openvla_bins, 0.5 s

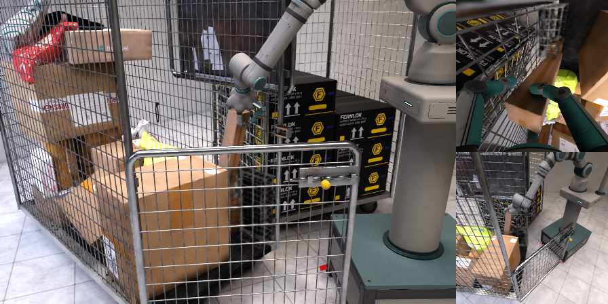R 59 -122 1601, 3 63 78, -96 22 -15, 61, tips 0 -46 179, 8 1 176, -56 36 186. Camera 1138, -2 -94 -35

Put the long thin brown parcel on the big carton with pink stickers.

128 48 90 126 130 128 63 128 128 128 128 128 128 128 128 128
